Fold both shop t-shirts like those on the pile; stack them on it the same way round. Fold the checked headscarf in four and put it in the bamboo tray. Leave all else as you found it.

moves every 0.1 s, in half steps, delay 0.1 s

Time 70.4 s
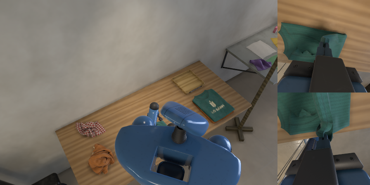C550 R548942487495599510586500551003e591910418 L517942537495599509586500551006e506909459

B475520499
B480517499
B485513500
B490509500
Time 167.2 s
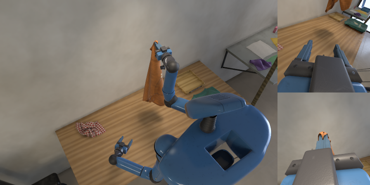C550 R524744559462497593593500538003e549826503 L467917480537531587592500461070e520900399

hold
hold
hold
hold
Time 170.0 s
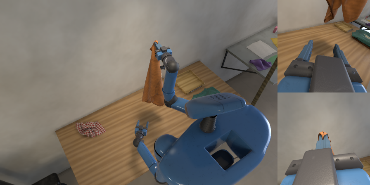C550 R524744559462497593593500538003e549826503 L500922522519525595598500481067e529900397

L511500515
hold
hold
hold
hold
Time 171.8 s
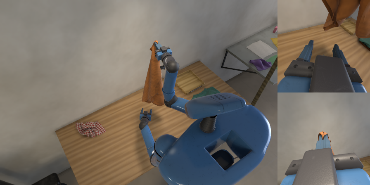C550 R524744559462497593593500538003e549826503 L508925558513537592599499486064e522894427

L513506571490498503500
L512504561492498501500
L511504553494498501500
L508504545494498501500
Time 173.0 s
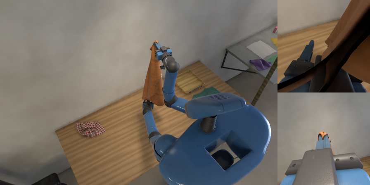C550 R524744559462497593593500538003e549826503 L513927583510547588599500489061e520874457

hold
hold
hold
hold
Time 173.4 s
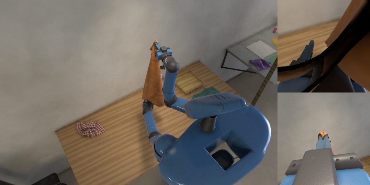C550 R524744560462497593593500538003e549826503 L513927583510547588599500489061e520874457

hold
hold
hold
hold
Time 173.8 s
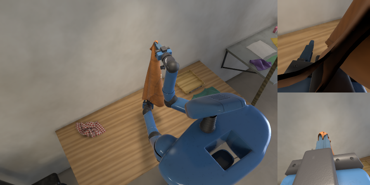C550 R524744559462497593593500538003e549826503 L513927583510547588599500489061e520874457

hold
hold
hold
hold
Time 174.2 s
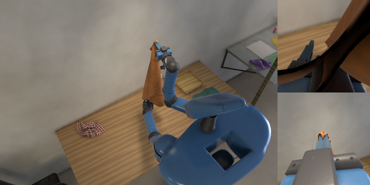C550 R524744560462497593593500538003e549826503 L513927583510547588599500489061e520874457

hold
hold
hold
hold
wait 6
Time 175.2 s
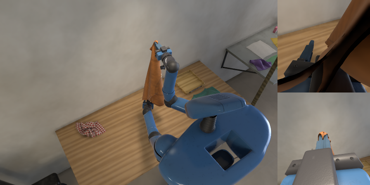C550 R524744559462497593593500538003e549826503 L513927583510547588599500489061e520874457

hold
hold
hold
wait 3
L508500503500500500493
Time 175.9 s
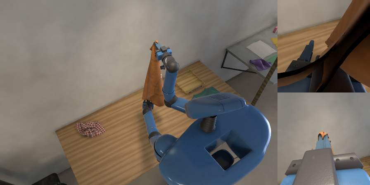C550 R524744559462497593593500538003e549826503 L513927583510547588599500489061e520874457

L515502507500500500475
L515500509
L513500507
hold
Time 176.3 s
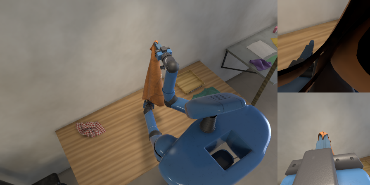C550 R524744559462497593593500538003e549826503 L516928585510547588599500489055e521873459

L502500500
hold
L500498500500500500464
hold
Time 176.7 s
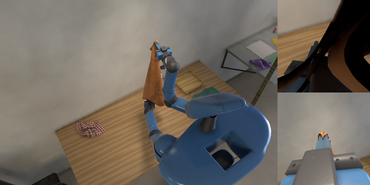C550 R524744560462497593593500538003e549826503 L517928585510547588599500489036e522872459

hold
hold
hold
hold
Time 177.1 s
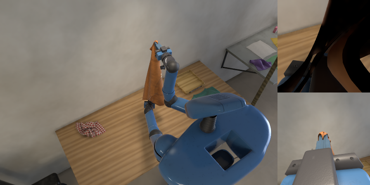C550 R524744559462497593593500538003e549826503 L517928585510547588599500489002e522872460

hold
hold
hold
hold
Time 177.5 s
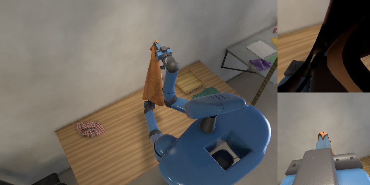C550 R524744559462497593593500538003e549826503 L517928585510547588599500489002e522872460

L493492489502498500500
L482484478504496502500
L475480470504494502500
L471474467504492500500
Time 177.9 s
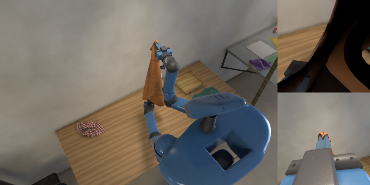C550 R524744560462497593593500538003e549826503 L515926583508546588600500491002e521876455

L464470459506490499500
L457466454508490499500
L453462446508488499500
L448458443508488501500
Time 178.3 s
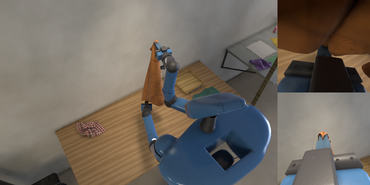C550 R524744559462497593593500538003e549826503 L507920574502543590600500498002e521885443

L446458441510488501500
L446458443510486501500
L451460446508486501500
L453462452506488499500
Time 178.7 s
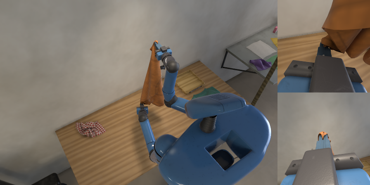C550 R524744559462497593593500538003e549826503 L495911561493537593600501507002e521892430

L460470460506490499500
L469474467506492501500
L473480472504494502500
L480482478504496500500
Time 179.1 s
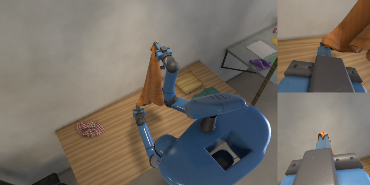C550 R524744559462497593593500538003e549826503 L486904552486533593599500515002e521895422

L489490485502496500500
hold
hold
hold
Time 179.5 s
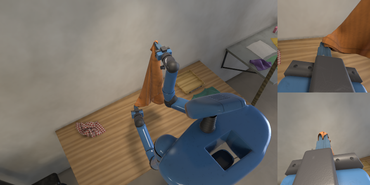C550 R524744559462497593593500538003e549826503 L483902549483531594598500517002e521896420

hold
hold
hold
hold
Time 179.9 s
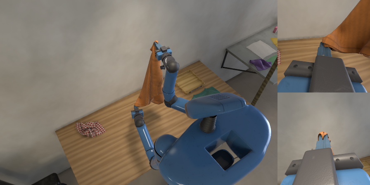C550 R524744560462497593593500538003e549826503 L483902549483531594598500517002e521896420

hold
hold
hold
hold
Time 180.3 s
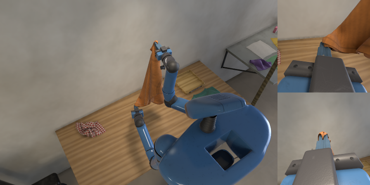C550 R524744559462497593593500538003e549826503 L483902549483531594598500517002e521896420

hold
hold
hold
hold
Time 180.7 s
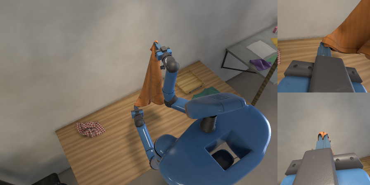C550 R524744559462497593593500538003e549826503 L483902549483531594598500517002e521896420

hold
hold
hold
hold
hold
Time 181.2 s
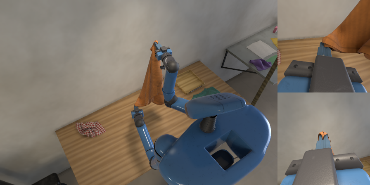C550 R524744559462497593593500538003e549826503 L483902549483531594598500517002e521896420

hold
hold
hold
hold
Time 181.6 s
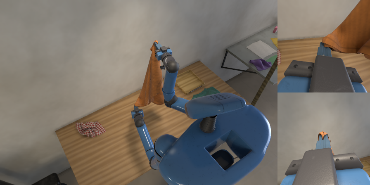C550 R524744559462497593593500538003e549826503 L483902549483531594598500517002e521896420

hold
hold
hold
hold
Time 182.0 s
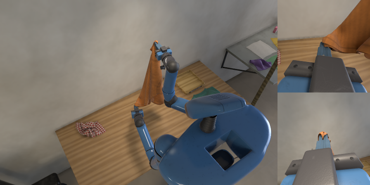C550 R524744559462497593593500538003e549826503 L483902549483531594598500517002e521896420

hold
hold
hold
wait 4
R506512501 L495486494502498500500
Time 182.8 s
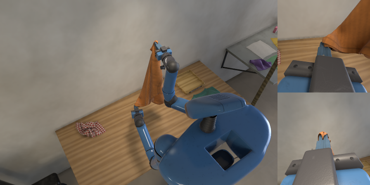C550 R524744559462497593593500538003e549826503 L483902549483531594598500517002e521896420

R511524505500498500500 L489474489502496500500
R511528507 L487468485502496502500
R513528507500498500500 L487468485504496502500
R511530507 L487468485504496502500
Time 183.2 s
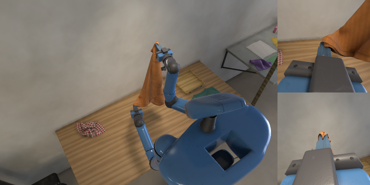C550 R525750561461497592592500539003e552832504 L481896546481530594598500520002e521896419

R511532507500498498500 L487466485502494502500
R511534507498498498500 L484464483502494502500
R513536507498496500500 L484462483504494502500
R513536507 L484460483504494502500
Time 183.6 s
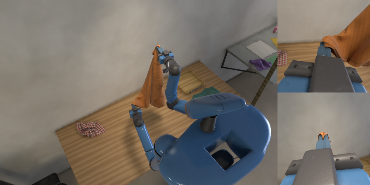C550 R528756562460498591592499540003e555837505 L478890544478527594597501523002e521897418

R513538507500496500500 L484458483504494502500
R513542507 L482454482506494501500
R513546509498496498500 L482454480506492501500
R513548509498496498500 L482452480504492502500
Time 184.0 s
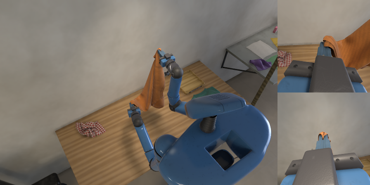C550 R530765564457499590590500543003e560846507 L474881540474524593596501527002e520897417

R515552507498496500500 L482448480504492502500
R515554507498496500500 L482444480506492501500
R513556507498496498500 L482444480506492501500
R513560507498494498500 L482442480506490501500
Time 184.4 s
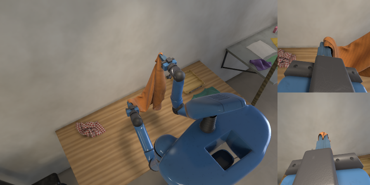C550 R533777566454501589589500546003e567856507 L470870535468520593594501533002e520896418

R511564505498494500500 L482438480506490503500
R510568503498494500500 L482434482506490503500
R508570503498494498500 L484434481506490501500
R508572501498494498500 L486432481508490501500
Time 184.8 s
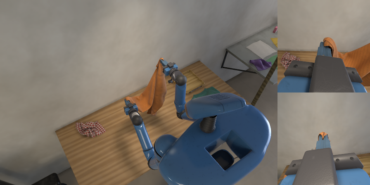C550 R535791567450502587587500550003e576868503 L466856531461515591592501539002e518895421

R506576499498494498500 L488430483508488503500
R504580496498490498500 L490430483506490503500
R501586494496488496500 L490426483504492502500
R499592492496488496500 L491426485502492502500
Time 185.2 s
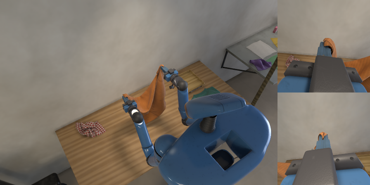C550 R537808567445505584584500555003e586880496 L463841527454510588589500546002e515893426

R497596492495488494500 L492426485504492502500
R497598490495486494500 L492424485504492504500
R495600488494486497500 L494424484504492504500
R495600488493486495500 L494424484504492502500
